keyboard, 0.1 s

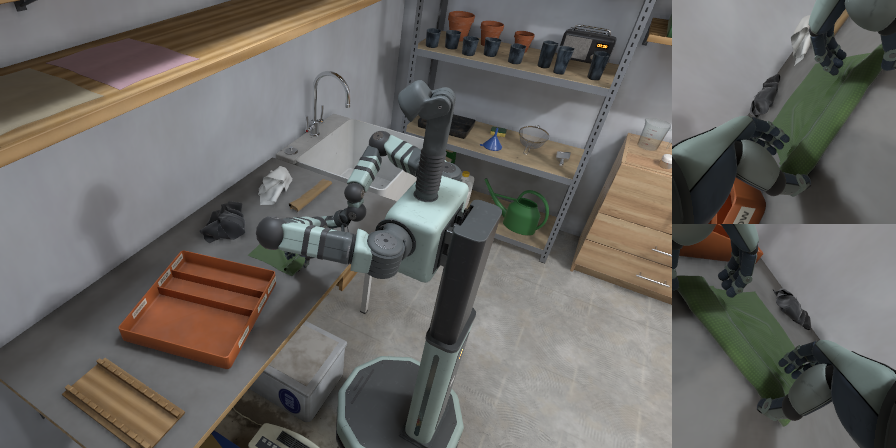R -20 1142 1350, -17 98 6, -90 -18 40, 49, tips 12 9 104, 18 71 105, 3 70 105, -10 71 102. L -96 1140 1224, -11 99 13, 74 17 -66, 49, tips 12 -8 105, 18 -70 105, 4 -70 105, -10 -71 102. Base. Camera 2039, 2 62 78, 100 -3 0

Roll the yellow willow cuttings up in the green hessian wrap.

R> d4 f1 s3 i2 j3 x1 L> d5 f1 s2 i2 j2
